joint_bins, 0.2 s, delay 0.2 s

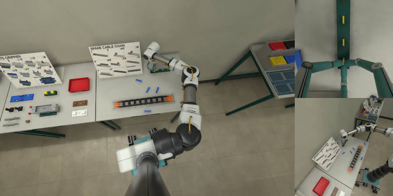R joints 77 34 -92 69 83 -77 -104, 692 -267 32, 0 0 -100, -77 63 0, 1, tips 0 -9 198, 6 3 198, -4 3 198. Torso joints 446. Base. Camera 36 -24 1095, 34 -10 -93, -28 -96 0

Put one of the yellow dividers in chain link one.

132 130 131 132 129 122 129 0 128 128 128 128 128 128 128 128 128 128 128 128 128
